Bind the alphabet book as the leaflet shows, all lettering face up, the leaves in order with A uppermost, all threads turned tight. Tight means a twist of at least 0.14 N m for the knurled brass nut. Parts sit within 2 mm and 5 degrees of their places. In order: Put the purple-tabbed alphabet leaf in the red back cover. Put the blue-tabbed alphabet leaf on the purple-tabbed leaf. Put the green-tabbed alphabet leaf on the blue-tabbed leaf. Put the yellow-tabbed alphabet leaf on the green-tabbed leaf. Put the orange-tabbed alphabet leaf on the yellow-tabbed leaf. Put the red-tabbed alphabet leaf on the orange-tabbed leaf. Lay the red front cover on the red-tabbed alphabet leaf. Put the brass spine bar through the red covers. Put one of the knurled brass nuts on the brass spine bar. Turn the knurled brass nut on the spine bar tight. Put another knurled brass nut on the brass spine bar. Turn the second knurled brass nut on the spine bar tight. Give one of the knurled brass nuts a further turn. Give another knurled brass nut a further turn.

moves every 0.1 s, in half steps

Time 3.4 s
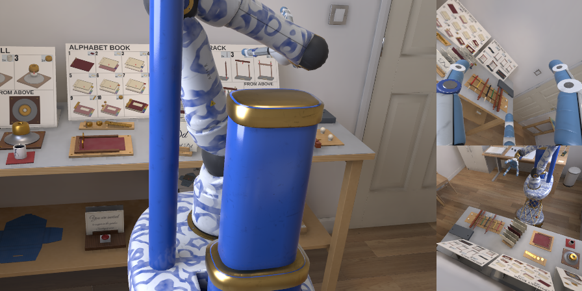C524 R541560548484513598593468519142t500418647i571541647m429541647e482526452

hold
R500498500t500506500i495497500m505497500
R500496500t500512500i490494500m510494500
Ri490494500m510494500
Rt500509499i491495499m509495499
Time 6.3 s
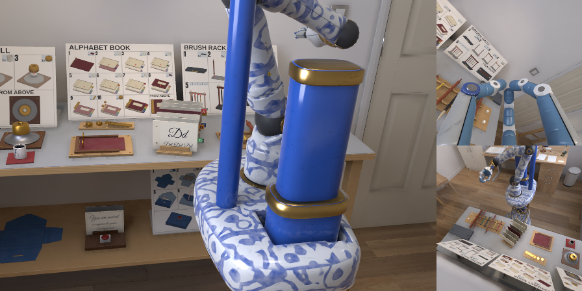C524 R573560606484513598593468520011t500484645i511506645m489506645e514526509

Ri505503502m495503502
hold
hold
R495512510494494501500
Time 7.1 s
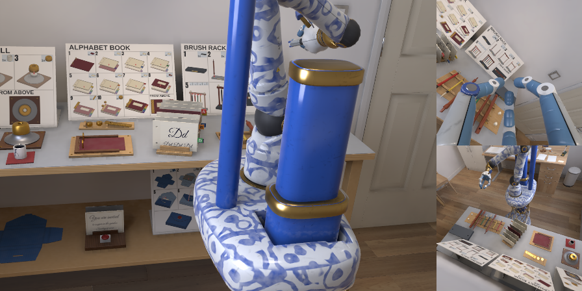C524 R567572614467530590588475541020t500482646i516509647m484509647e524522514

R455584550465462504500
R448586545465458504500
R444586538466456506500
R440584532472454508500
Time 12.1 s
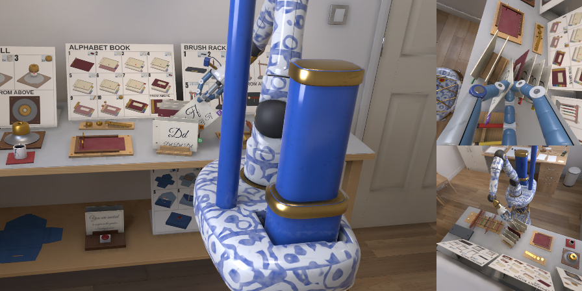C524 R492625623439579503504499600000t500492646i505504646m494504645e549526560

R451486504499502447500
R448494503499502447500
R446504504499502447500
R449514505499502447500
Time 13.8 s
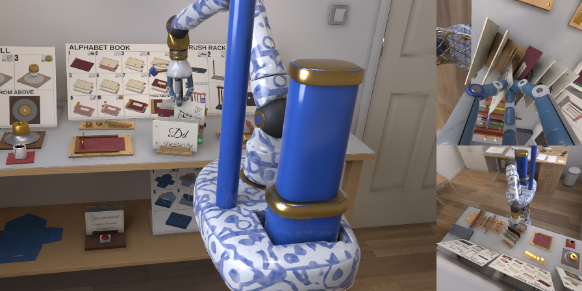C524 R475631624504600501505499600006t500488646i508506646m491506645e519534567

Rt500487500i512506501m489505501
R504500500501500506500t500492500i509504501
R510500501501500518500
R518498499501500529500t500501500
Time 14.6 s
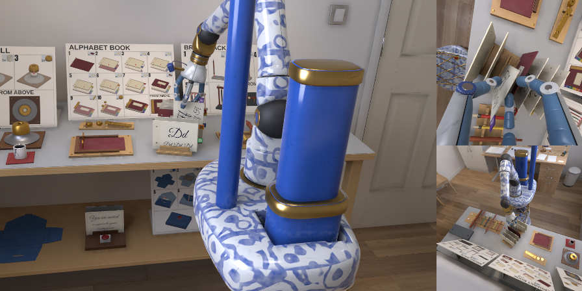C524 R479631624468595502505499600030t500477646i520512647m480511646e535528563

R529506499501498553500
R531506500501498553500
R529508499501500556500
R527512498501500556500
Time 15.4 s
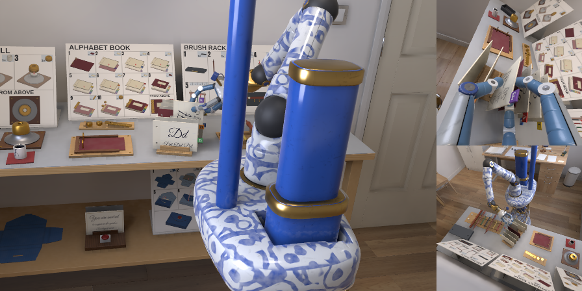C524 R489634624413550505505499600025t500480646i517510647m482510647e575544577

R521512499502498543500t500504500i495497500m504497500
R515510498501498532500t500504500i495497500m504497500
R511506498500500523500t500504500i495497499m504498500
Rt500504500i495497499m505498500
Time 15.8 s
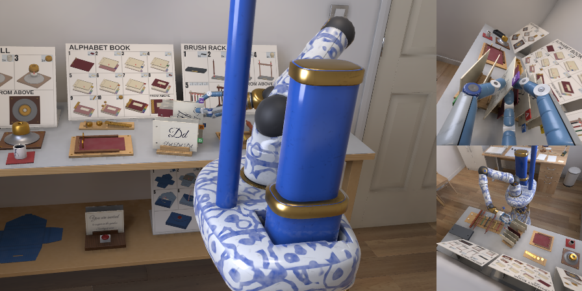C524 R493635624402522505505499600012t500485646i511506647m487507647e589559582

Rt500504501i495497500m505498500
R500500500500500500500t500504500m505497500
R500500500t500505500i496498500m505497500
Rt500500499i500500499m505497500
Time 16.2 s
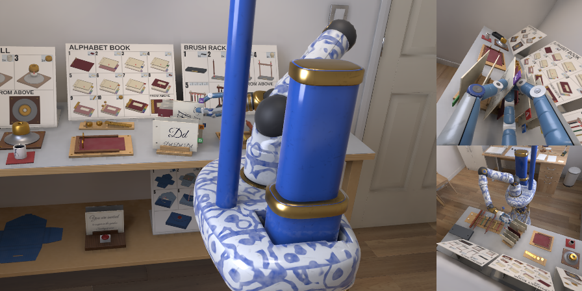C524 R493635624402520505505499600004t500489647i507505647m492505647e590560582

Rt500505497i493496496m506496496
Rt500514492i482489488m516490488
Rt500522487i473484478m525485478
R500500500t500524485i471483475m527484475
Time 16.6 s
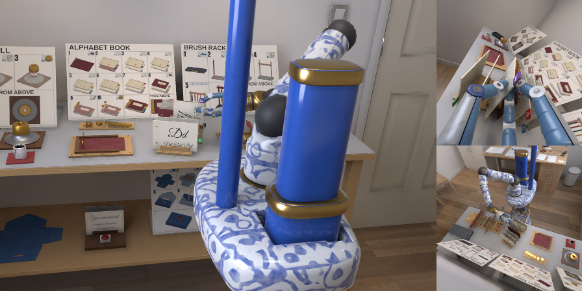C524 R493635624402520505505499600000t500490646i506503646m494503646e590560582

Rm527484476
hold
hold
R500482500
R500462500
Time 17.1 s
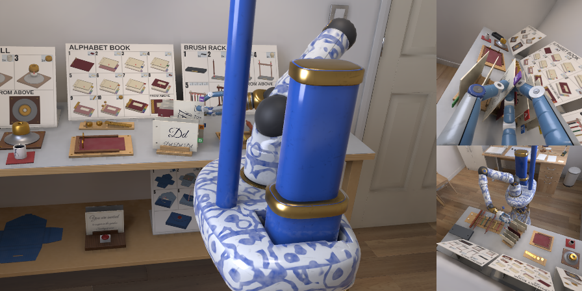C524 R493633624402520505505499600000t500491646i505503646m495503646e589559581

R499438498
R500416500
R500400500
R494394501497500499500
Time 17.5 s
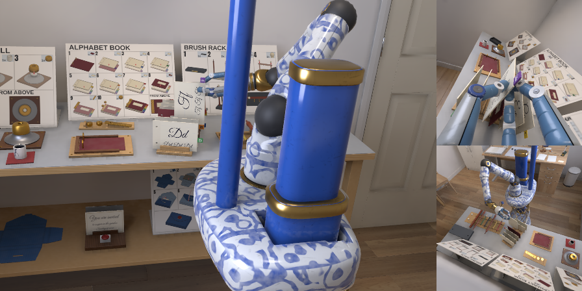C524 R493614624402521505505499600000t500491646i505503646m495503646e584546572

R471404513487506494500i473484476
R443418525476512487500
R417438529468518482500
R402454524463522480500
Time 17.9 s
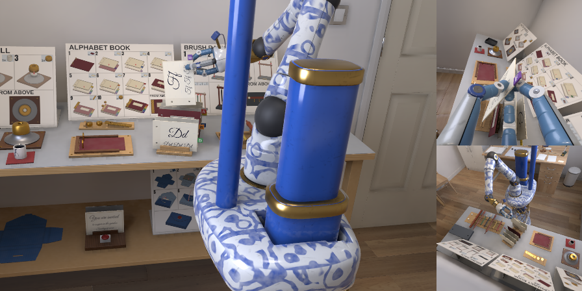C524 R480599628406533509515517597000t500491646i505503646m495503646e569532563

R393464513461530481500t500522486
R392470502461534481500
R394478491463540485500
R398486486463544489500
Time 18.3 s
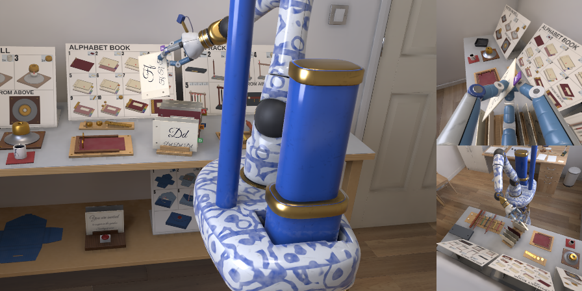C524 R457594629414548519541541581000t500491646i505503646m495503646e552526558

R408494483465548493500
R419504481467550496500
R431516478470552497500
R443522478474552499500
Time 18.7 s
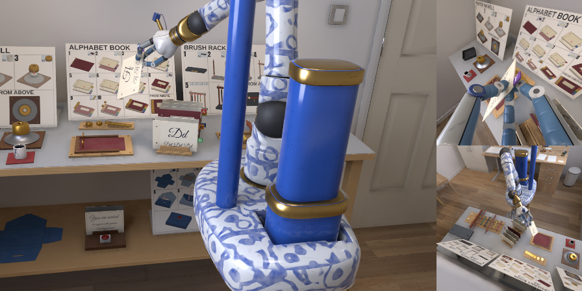C524 R441596625426557535566556550000t500491646i505503646m495503646e541523553

R458524481482546501500
R473524486489536502500
R479524489491532501500
R478528487492534502500e447502474
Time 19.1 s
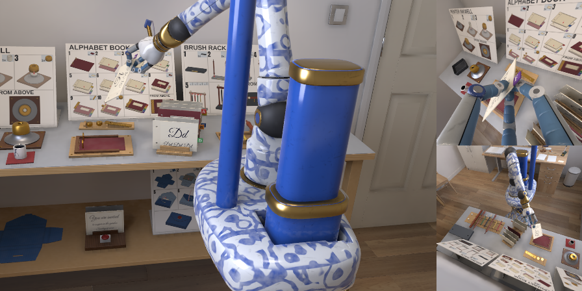C524 R435601623434560546575560528000t500491646i505503646m495503646e532523549

R476540484494544506500e447508485
R479556480496554509500e446516507
R479564477504556514500e440524524
R485566474513554518500e428534532
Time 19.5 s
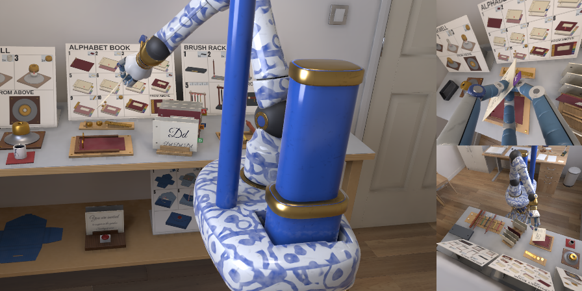C524 R430613619452555568574567497000t500491646i505503646m495503646e520526550

R486564469523546523500
R485562463530538531500
R484562454533528539500
R487566447532518546500
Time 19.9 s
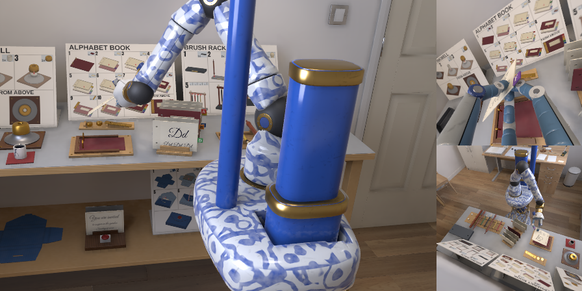C524 R428624613462533586557582493000t500491646i505503646m495503646e501537557

R494576443528508551500
R500584446520502549500
R505584462510500536500
R507576480504498523500
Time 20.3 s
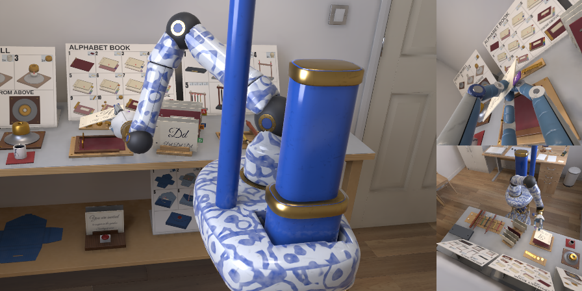C524 R428641602459507591526596505000t500491646i505503646m495503646e481559561

R505556492
R502536499
R500520500
R500510500
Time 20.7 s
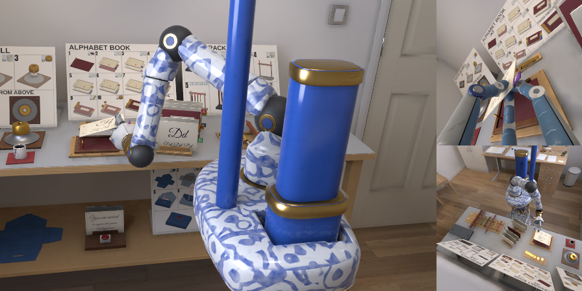C524 R428648601459505591524597506000t500491646i505503646m495503646e476568562

hold
hold
hold
R499506498500502500500
R499514498501504502500
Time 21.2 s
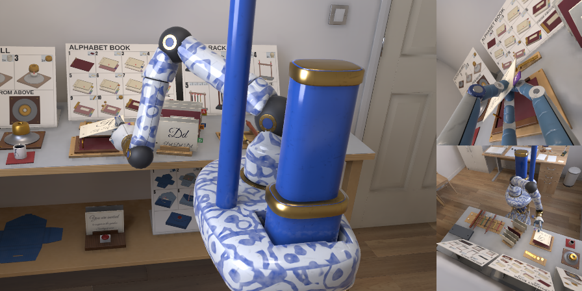C524 R428649601459505591524597505000t500491646i505503646m495503646e476569562

R496518498499504503500
R496518498499504503500
R498516497501502502500
R499510498
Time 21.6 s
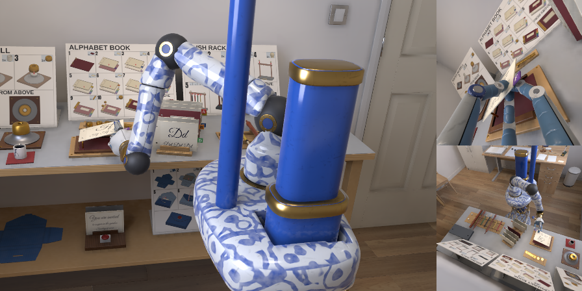C524 R427653601461504592522597505000t500491646i505503646m495503646e474574562

R500506500
R500506500
R500508500
R500510500
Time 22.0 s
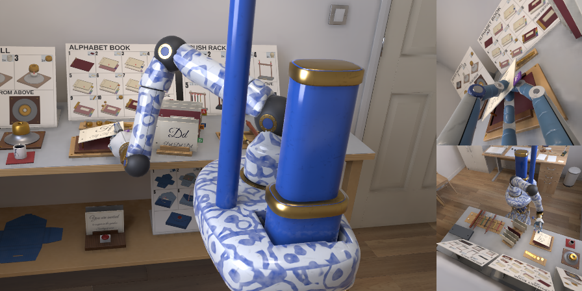C524 R427654601461504592522597505000t500491646i505503646m495503646e473575562

R500512500
R500512500
R500510500
R500508500
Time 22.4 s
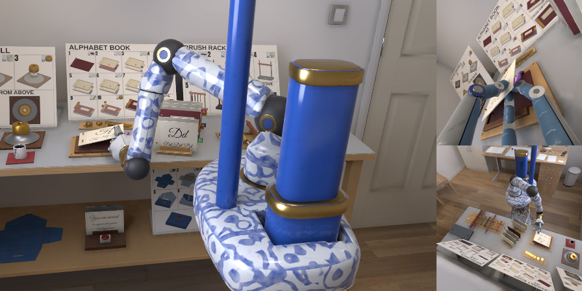C524 R427657601461504592522597505000t500491646i505503646m495503646e472578562

hold
hold
hold
Rt500512494i485491490m515492490
Rt500501500i499500500m501500500
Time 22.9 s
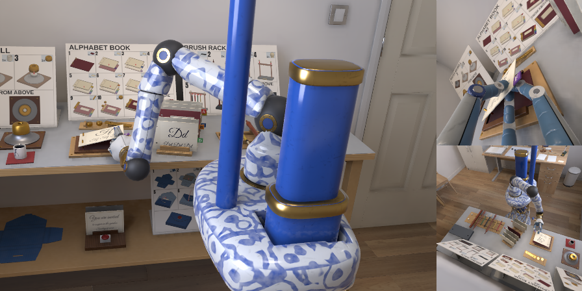C524 R427657601461504592522597505000t500490646i505503646m494503646e472578562

Rt500499500i501500500m499500500
Rt500499499i501501499m499500499
Rt500498499i501500499m499500499
Rt500498499i502501499m498501499
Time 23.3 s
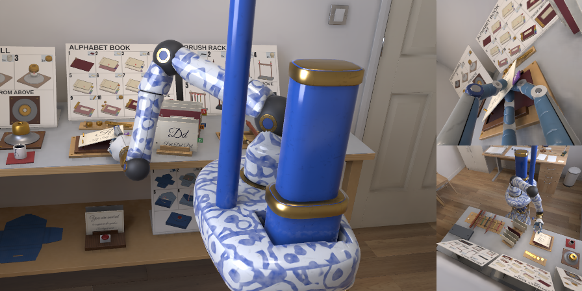C524 R427657601461504592522597505004t500487646i507505646m492505646e472578562

R502502499491500496500t500493500i508504500m493504500e505482497
R503504498483500491500t500493500
R504506500478498490500t500496501i507503501m494503501
R504508500474498488500
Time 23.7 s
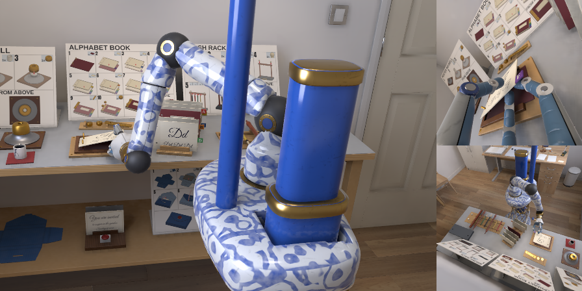C524 R428659601461518590528596493018t500481646i514509646m486508646e474573563

R507508496473498486500
R508508490473498486500m498502501
R512506481483500491500
R514504473m498505501
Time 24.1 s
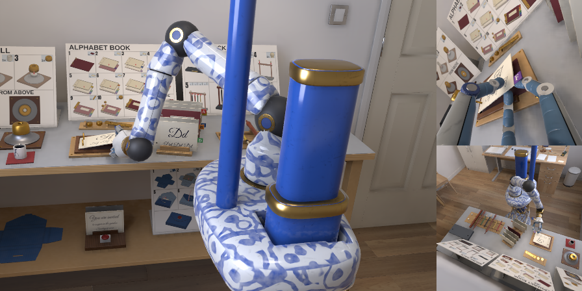C524 R430661597462534586535592479019t500482647i515509646m485507646e480566565

R509502476499500498500m499504501
R505500485
R504498491
R505498492497500499500
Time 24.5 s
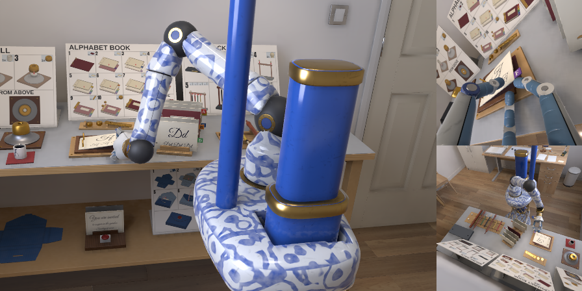C524 R431661594462534586535591479021t500482647i515509647m484510647e479565564

R505494492493500497500m500499500
R505486492487500494500
R503460493483500491500
R505430501481498488500
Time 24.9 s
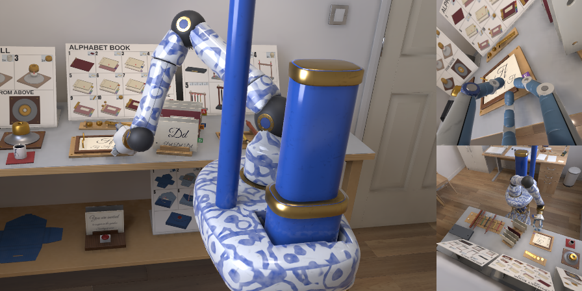C524 R432655592464544582540587470020t500482647i515509647m484509647e484558564

R515416521484492477500
R527416542488484465500
R543422556487474459500
R557430564486468457500
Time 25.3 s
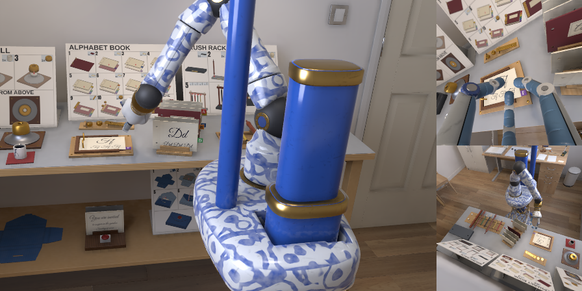C524 R439639601466561571564571470020t500482647i515509647m484509647e505537561

R568438567486462464500
R576446564485458472500
R581452566488454479500
R580458564492452486500
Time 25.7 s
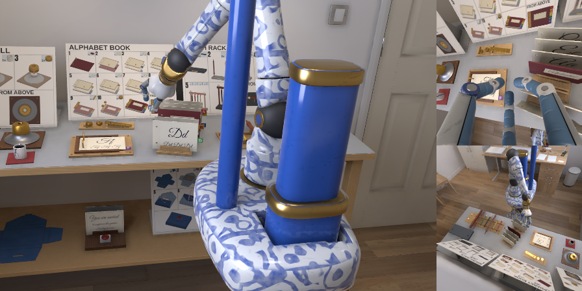C524 R452629613460573556581556485020t500482647i515509647m484509647e527524551

R569472557498458492500e557486489
R557484545500466496500e559498521
R551492539501472497500e562504533
R554492543504470500500e570512539
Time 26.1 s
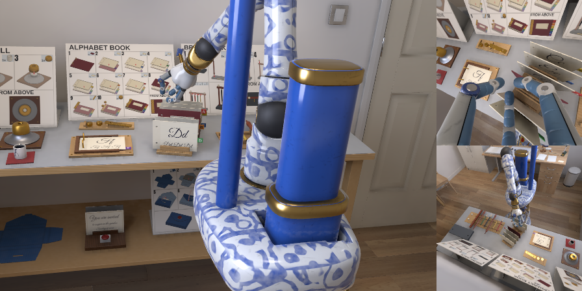C524 R465624623450575544585552508020t500482647i515509647m484509647e539523552

R559494548508464502500e585520549
R567496553513460506500e592526552
R574500558519456508500e604540557
R580506559525454511500e617556558
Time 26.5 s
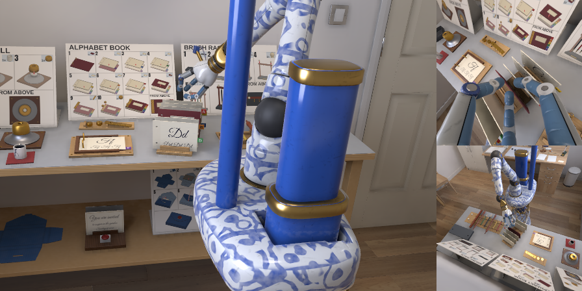C524 R481623635435568533575552541020t500482647i515509647m484509647e558528562

R582510556529454513500e621570553
R578514549533454515500e615578548
R570518539535458516500
R564522534536460518500
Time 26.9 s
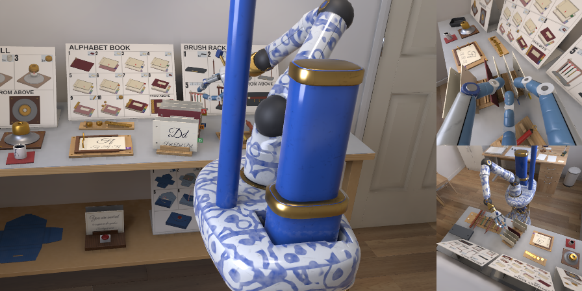C524 R497625644419553525551544574020t500482647i515509647m484509647e582544572

R559524528539462519500
R554528524542464519500
R548532518542466519500
R542536512544468518500
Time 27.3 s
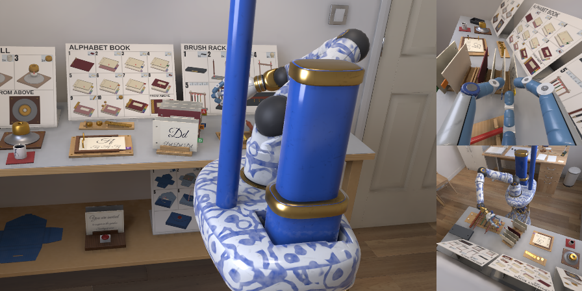C524 R508631648407534516524522595020t500482647i515509647m484509647e599565577

R533544508545470520500
R524552504545472520500
R497560502532478514500
R465560500517488506500
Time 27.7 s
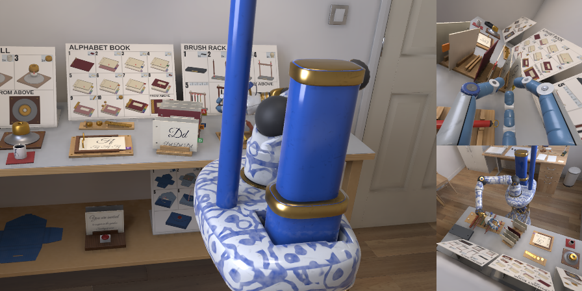C524 R510642649402520506505496600020t500482647i515509647m484509647e605588582

R456548501508496502500
R471532501
R484516500
R491508501
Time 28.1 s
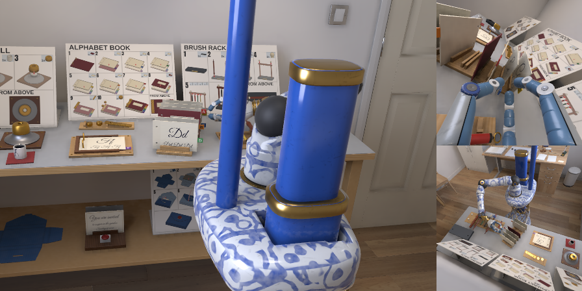C524 R504648649402520506505494600020t500482647i515509647m484509647e602595586

hold
hold
hold
hold
R486502499
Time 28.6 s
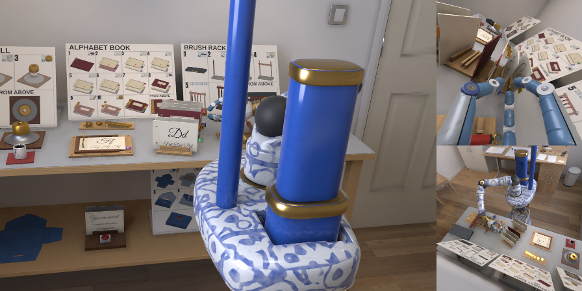C524 R504649649402520506505494600020t500482647i515509647m484509647e602595586

R471504501498500501500t500503500i498499500m503498500
R460506503t500505500i496498500m505497500
R459508501t500505500
R463506501t500505500i496498500m505497500
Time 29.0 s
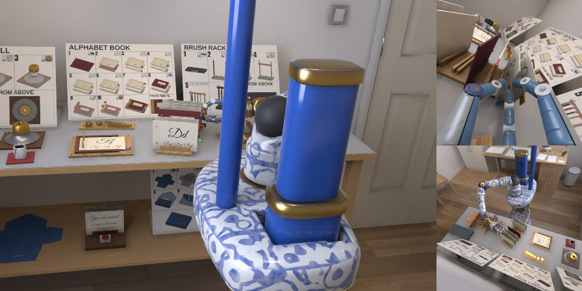C524 R496650650402519506505495600011t500486647i512507647m489507647e599597589

R471504501t500505500i496498500m505497500
R484502500t500505500i496498500m505497500
Rt500506500i495497500m506497500
Rt500500499i495497500m501499499
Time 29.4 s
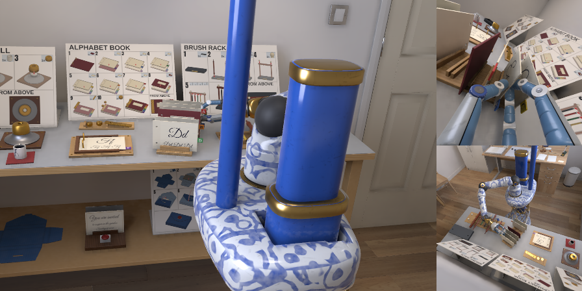C524 R493651650402519506505495600004t500490648i509506647m493506648e597598591

Ri495496500
Rt500508496i493495496m508494495
Rt500518491i484490488m520488487
Rt500527485i475485478m529483477
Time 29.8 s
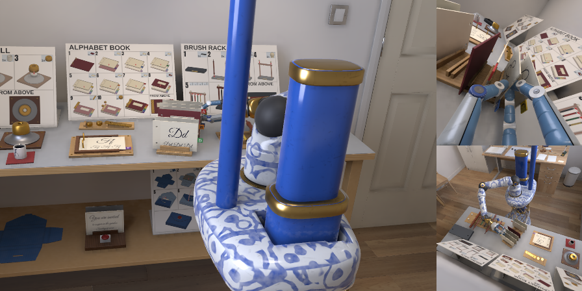C524 R493651650402519506505495600000t500491647i506504647m494505647e597598591

R503500501t500527483i473483475m530481474
R519494500501500497500t500525484i473483475
R538486498500500493500
R549472496499500482500
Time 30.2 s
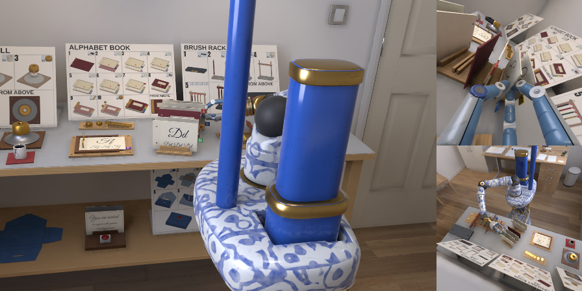C524 R497649650403522506505495600000t500492646i505504646m495504646e599595589

R547458497496502470500
R531446500496502458500
R510442501495502449500
R494444501496502446500
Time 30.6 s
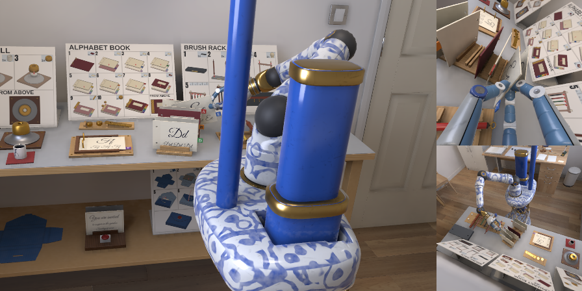C524 R503639649415553506505497600000t500492646i505504646m495505646e592567585

R485446502496500446500
R479452503495500445500
R473458505495502445500
R465464504498502445500
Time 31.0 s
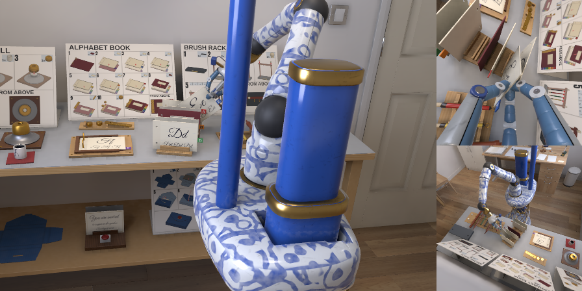C524 R499630650442581504505499600000t500492646i505504646m495505646e567544581

R459470506498500445500
R454478504498500445500
R451486504499502444500
R451496504499502444500
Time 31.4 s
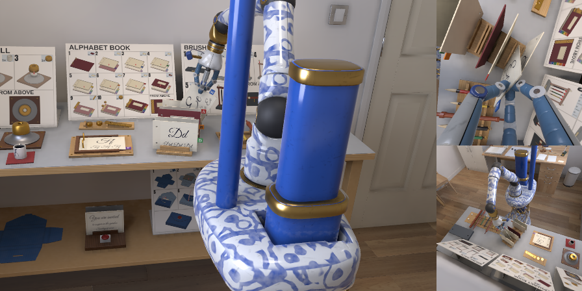C524 R491627651477597502505499600000t500492646i505504646m495505646e543539580

R451504504499500444500
R455512503500500449500
R462516502501500455500
R472516500501500467500
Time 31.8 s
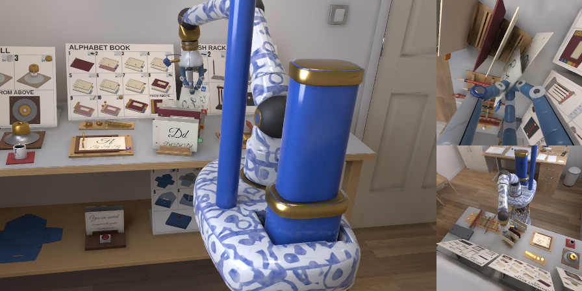C524 R483629651511599501505499600000t500492646i505504646m495505646e523547585

R479514501500500477500
R488510500499500487500
R496506500500500493500t500519489i479487483m523485482
R500502500t500507497i492495495m508495495
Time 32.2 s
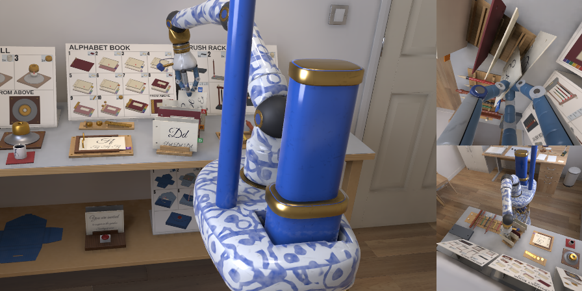C524 R481631651520598500505499600000t500492647i506505647m495505647e516552586

Rt500499500i501500500m499500500
Rt500499500i501500500m499500500
Rt500498499i501500499m499500499
Rt500498499i501501499m498500499
